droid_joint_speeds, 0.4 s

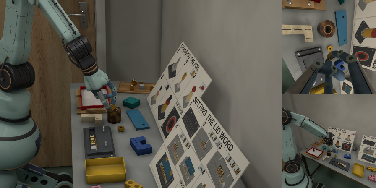R joints 43 -9 131 40 39 -36, 320 -199 110, 40 1 -92, 75 -57 32, 25, tips 0 29 102, 16 9 148, -13 5 147. Torso joints 136. Base. Camera 183 -1805 901, 15 89 -42, 99 -16 1

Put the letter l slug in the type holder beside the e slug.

[0.65, 0.15, 0.04, 0.26, 0.23, 0.81, 0.93, 0.000, 0.000, 0.000, 0.000, 0.000, 0.000, 0.000, 0.000, 0.000, 0.000, 0.000, 0.000, 0.000]
